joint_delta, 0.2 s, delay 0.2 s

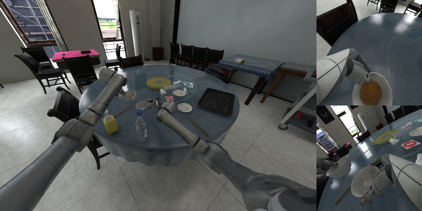R joints 35 21 -30 93 23 -46 92, 782 -52 117, 29 85 -45, 93 -36 -9, 99, tips 9 -6 134, 26 113 135, 6 105 136, -11 102 131. L joints 68 14 -25 56 25 -85 111, 890 98 185, 32 -59 -74, -43 -79 44, 0, tips 17 -44 134, 18 -57 135, 7 -49 67, -11 -46 60. Torso joints 638. Camera 142 -19 601, 78 -17 -60, -21 -98 0

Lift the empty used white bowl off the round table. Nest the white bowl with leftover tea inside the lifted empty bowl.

R561492469427590545439485t500521503i498483504m500491500r500500500 L493527524540528470459500t503471487i505527486m500500500r500500500
